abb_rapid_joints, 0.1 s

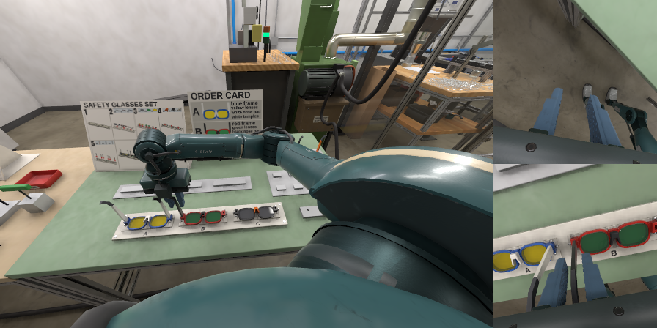R joints 67 25 -71 97 -109 100 101, 454 -76 103, 0 3 -100, -56 -83 -2, 20. L joints 94 62 -100 100 -89 83 -147, 461 324 131, 0 0 -100, -9 -100 0, 32. Torso joints 470. Base. Head -40 42. Camera 94 -53 525, 57 -47 -67, -64 -77 0
T_ROB_R: MoveAbsJ [67.4,25.3,-70.9,96.8,-108.6,99.6,100.6], vmax, fine, tool0;
T_ROB_R: g_MoveTo 19.8;
T_ROB_L: MoveAbsJ [94.0,61.9,-99.8,100.2,-89.2,83.1,-147.0], vmax, fine, tool0;
T_ROB_L: g_MoveTo 32.4;
Set_torso [470.4];
Set_base [0.0,0.0,0.0];
Set_head [-39.6,42.0];

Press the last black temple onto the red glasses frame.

T_ROB_R: MoveAbsJ [68.4,25.8,-70.3,94.6,-107.9,99.7,98.0], vmax, fine, tool0;
